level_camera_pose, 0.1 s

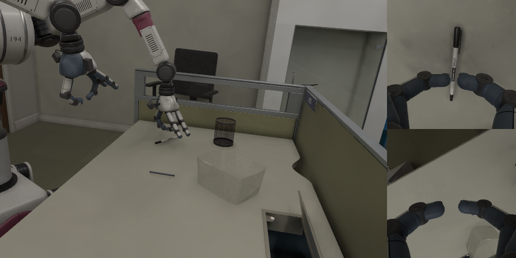R -292 228 840, 10 97 21, 49 -24 84, 16, tips 0 -18 129, 23 103 129, 0 16 131, -23 103 129. L -76 402 1127, 5 100 -4, -73 6 68, 7, tips 0 16 127, 23 -100 131, 0 -9 127, -23 -98 134. Camera 446, 3 32 95, 100 -8 0
R427557460510597521549476584016t500500500i500500500m500500500r500500500 L481600532505600496427506568007t500500500i500500500m500500500r500500500

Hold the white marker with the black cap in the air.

Rt500501499 L481601532505600496428507569015t500502502i500497497m500493503r500495495
